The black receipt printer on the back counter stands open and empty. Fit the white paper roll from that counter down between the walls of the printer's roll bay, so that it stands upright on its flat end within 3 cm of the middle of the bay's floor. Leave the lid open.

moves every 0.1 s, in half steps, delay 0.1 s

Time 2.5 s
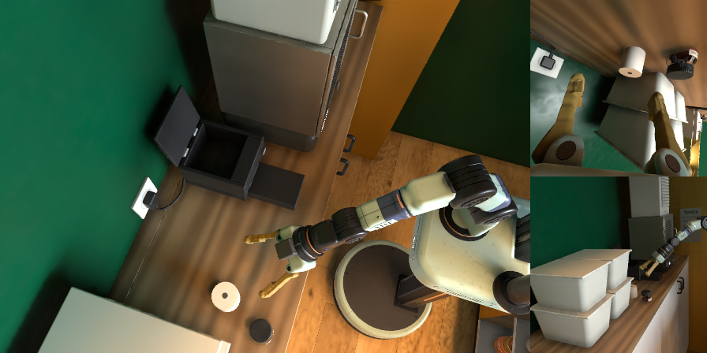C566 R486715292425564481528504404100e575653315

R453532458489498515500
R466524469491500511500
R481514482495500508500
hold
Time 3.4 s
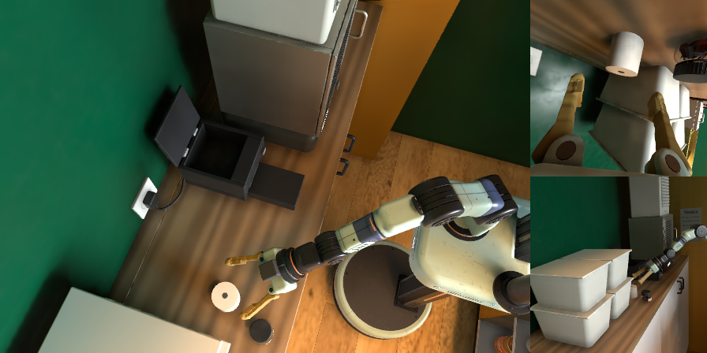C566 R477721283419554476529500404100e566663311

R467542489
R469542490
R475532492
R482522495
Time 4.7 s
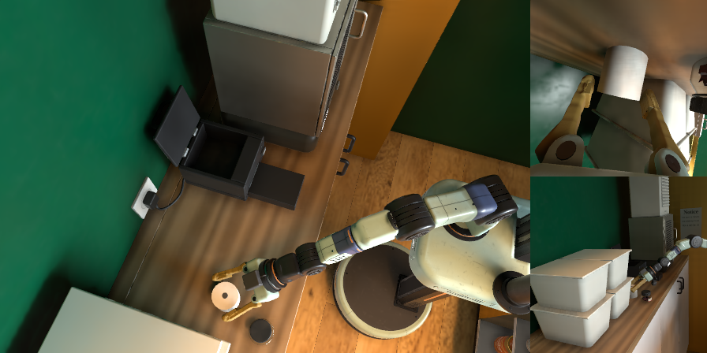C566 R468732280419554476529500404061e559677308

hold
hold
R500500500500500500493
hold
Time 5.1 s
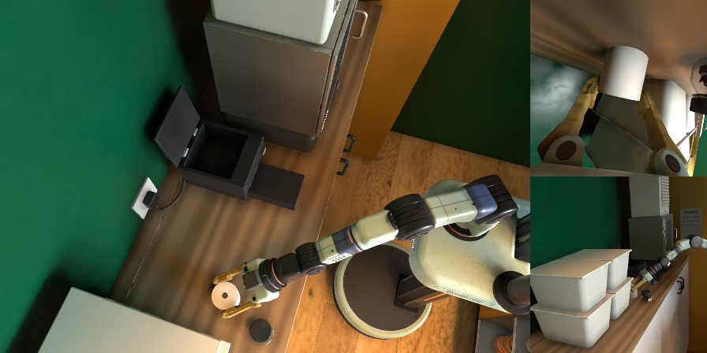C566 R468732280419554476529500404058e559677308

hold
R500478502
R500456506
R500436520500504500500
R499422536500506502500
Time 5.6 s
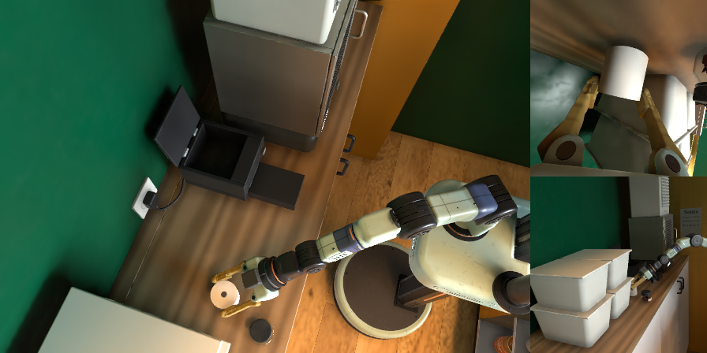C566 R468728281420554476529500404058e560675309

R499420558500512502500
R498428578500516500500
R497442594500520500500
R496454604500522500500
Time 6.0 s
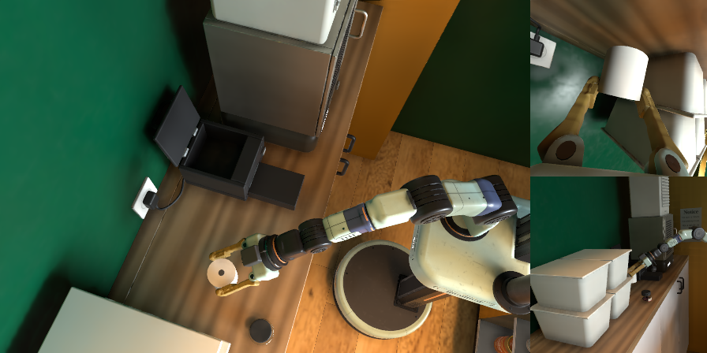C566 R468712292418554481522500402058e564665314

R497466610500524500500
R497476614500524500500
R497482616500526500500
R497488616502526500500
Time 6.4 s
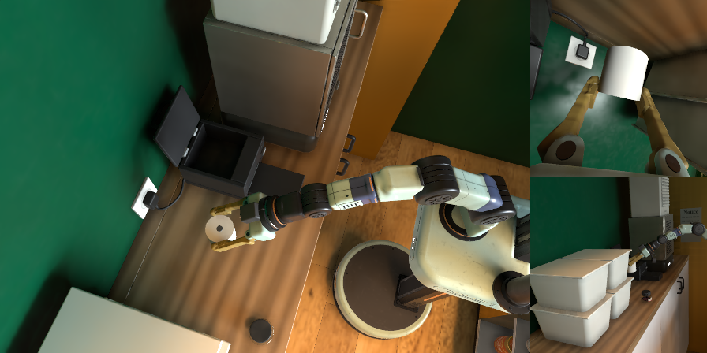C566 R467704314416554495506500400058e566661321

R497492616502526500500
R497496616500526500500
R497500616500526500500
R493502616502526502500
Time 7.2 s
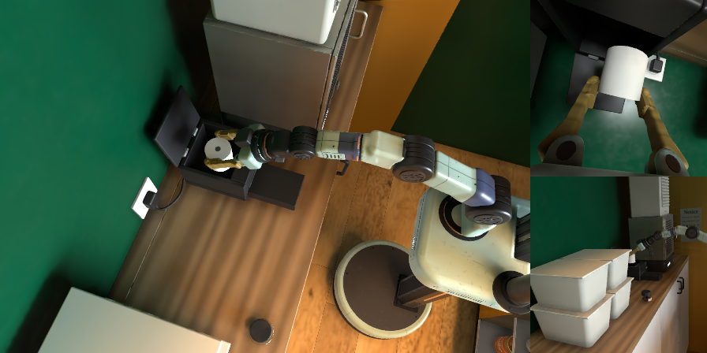C566 R464703360419554524471500404058e561669334

R496502524502508500500
R499500508
hold
hold
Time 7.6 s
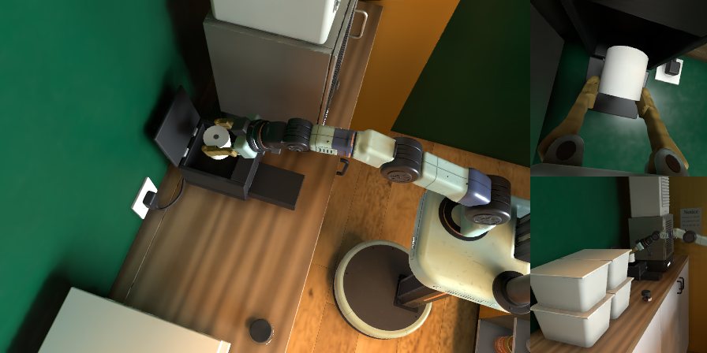C566 R463703366421554529465500406058e559675336

R496514500
R492530501
R488554503500498500500
R488572503500496500500
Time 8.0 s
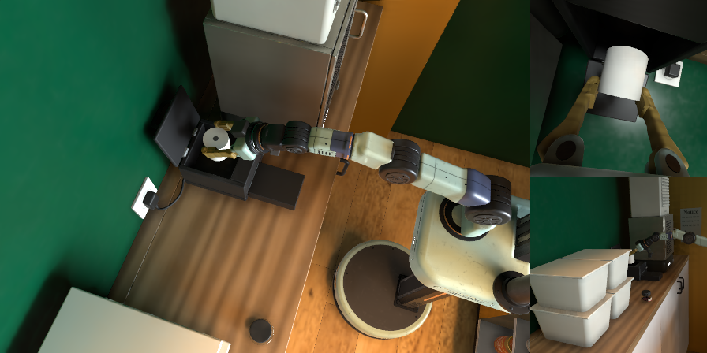C566 R462706366421554529465500406058e558677336

R492568503
R496552502
R500538500
R500526500500498500500
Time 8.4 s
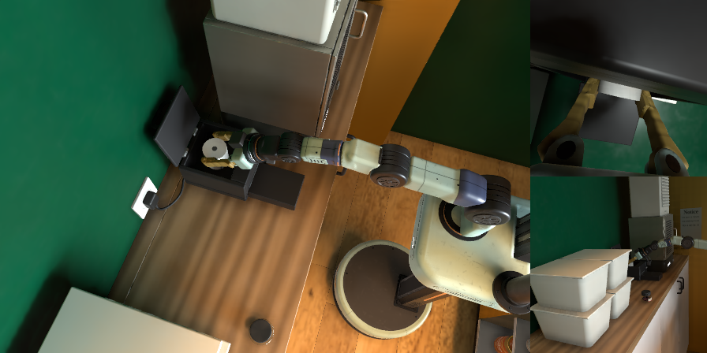C566 R460720367420554528467500406058e556684337

R500518500
R500510500
R502506500
hold
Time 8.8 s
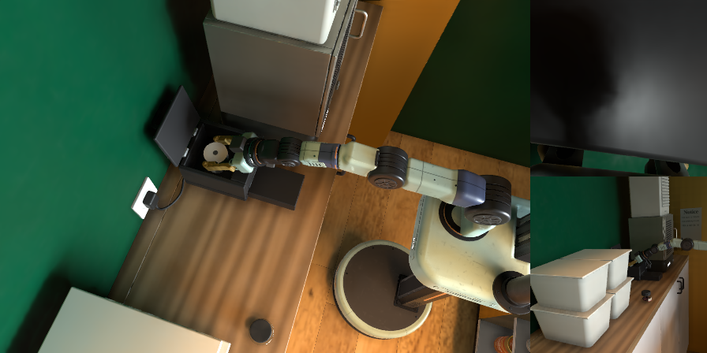C566 R460725367420554527468500405058e556686338

hold
hold
R500500500498500498511
hold
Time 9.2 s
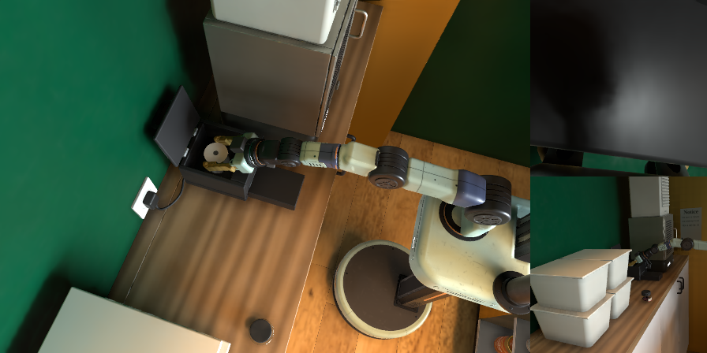C566 R460725367420554527468500405058e556686338

R500500500500500500500
hold
hold
hold
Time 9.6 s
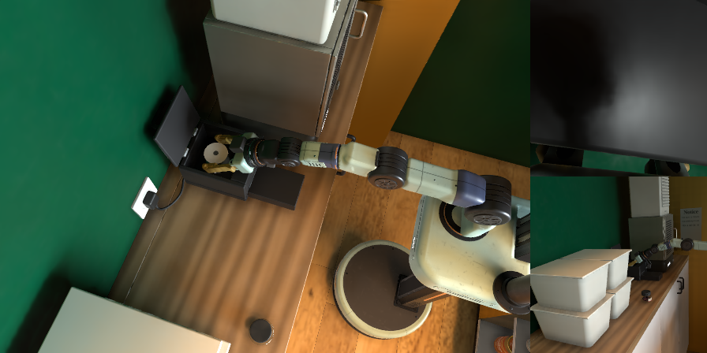C566 R460725367420554527468500405069e556687338

R500498500
R508486497500498500500
R519468493
R535446489500498500500
R547432484500496500516
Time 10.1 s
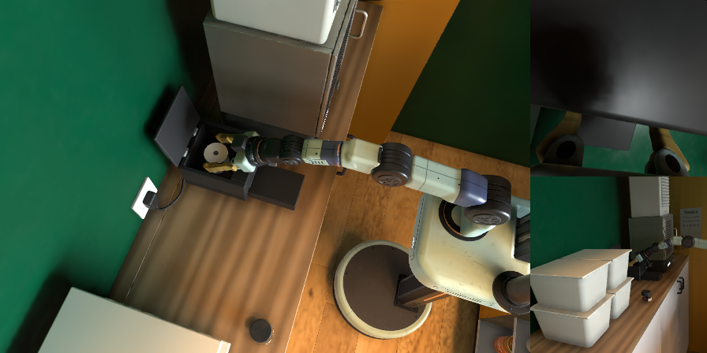C566 R462722366420554527469500405069e557680337

R556428480
R558430478500498500530
R554436480
R547444484
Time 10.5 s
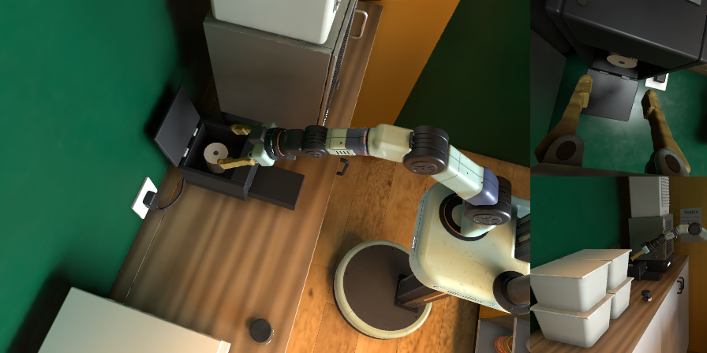C566 R473707362419554525471500404091e568661335

R539456485
R529468488
R516482495
R504494498
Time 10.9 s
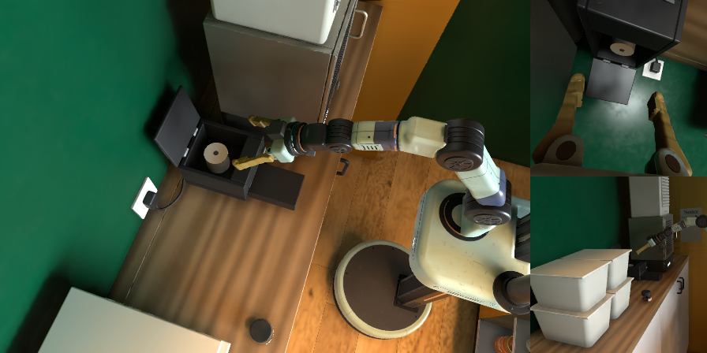C566 R482697359419554525471500404099e577652332

hold
hold
hold
hold
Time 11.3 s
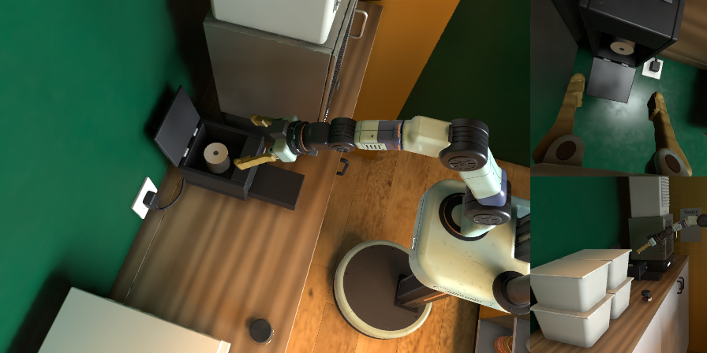C566 R482696359420554525471500404099e577652332

hold
hold
hold
hold
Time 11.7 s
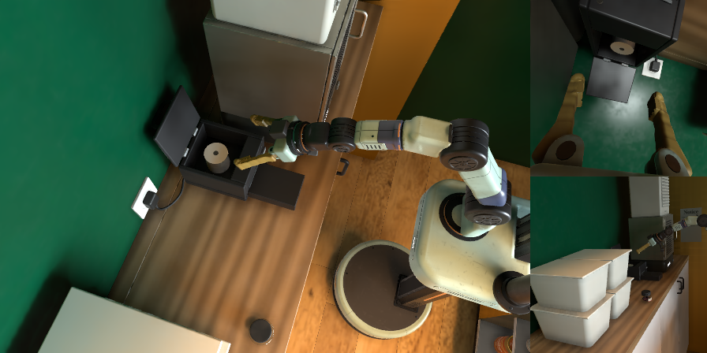C566 R482696359420554525471500404099e577652332

hold
hold
hold
hold
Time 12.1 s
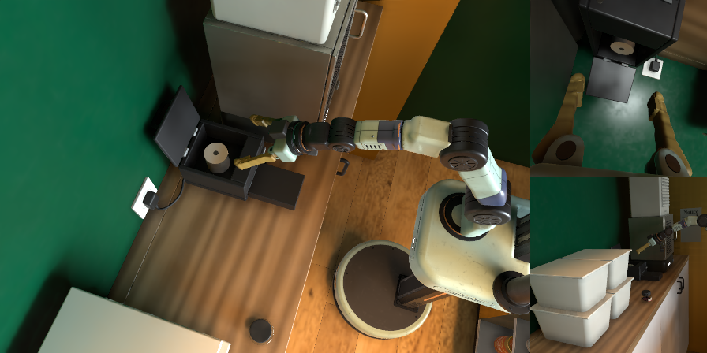C566 R482696359420554525471500404099e577652332

done
